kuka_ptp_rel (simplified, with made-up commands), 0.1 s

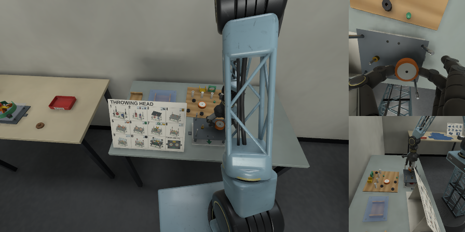R joints -7 32 -27 130 36 25 45, 527 -134 935, 0 1 -100, -8 -100 -1, 52, tips 0 -39 165, 30 95 176, 0 36 164, -30 103 173. Torso joints 569. Base. Camera 15 194 1713, 61 -8 -79, -12 -99 0

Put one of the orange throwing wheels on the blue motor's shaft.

PTP_REL {A1 0.53, A2 0.44, A3 0.63, A4 0.08, A5 0.58, A6 -0.61, A7 -0.55}
GRIP(36.8)
